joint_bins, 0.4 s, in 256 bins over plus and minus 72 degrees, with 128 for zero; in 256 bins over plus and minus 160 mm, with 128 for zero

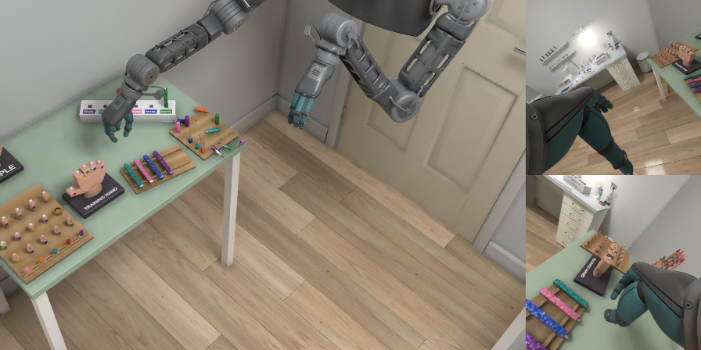R joints 24 31 -4 65 24 -53 9, 635 -503 882, 1 -1 -100, 96 -29 2, 11, tips 15 29 124, 15 65 125, 6 44 74, -10 40 66. L joints 25 -9 -37 120 -16 -115 29, 459 -3 1138, 0 0 -100, -100 0 0, 96, tips 15 12 123, 21 -106 124, 4 -106 125, -13 -107 122. Torso joints 466. Base. Camera 1614 468 2301, -58 -29 -76, -51 85 7

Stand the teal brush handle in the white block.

136 120 129 107 129 140 132 29 128 128 128 128 128 128 128 128 128 128 128 128 128 128 128 128 128 128 128 255 128 128 128 128 128 128 128 128 128 128 128 128 128 128 128 128
